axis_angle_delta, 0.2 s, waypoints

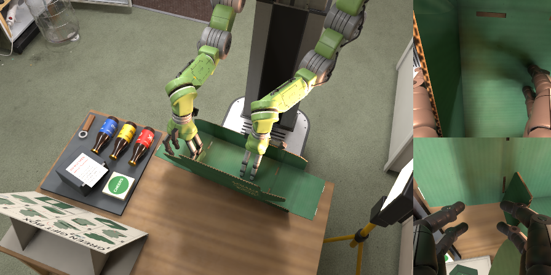R 590 -183 832, 22 5 -97, 12 99 8, 50, tips 19 -32 146, 18 34 147, -18 31 146, -18 -31 146. L 492 44 770, 6 0 -100, 100 -7 6, 126, tips 19 74 146, 18 -73 146, -18 -74 147, -18 74 146. Base. Camera 1184 131 1910, -52 -20 -83, -35 94 -1

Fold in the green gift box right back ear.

right position: -2.5 1.3 1.3; rotation: -0.66 0.37 0.65 2.4; gripper: 6.4; thumb: 0.0 0.0 0.0; index: 0.0 1.3 0.0; middle: 0.0 0.2 0.0; ring: 0.0 -0.2 0.0
left position: -0.4 0.0 -1.2; rotation: 0.03 0.98 -0.22 2.8; gripper: 11.7; thumb: 0.0 -0.4 0.2; index: 0.0 0.0 0.0; middle: 0.0 0.0 0.0; ring: 0.0 -0.7 0.3
base: 0.0 0.0 0.0
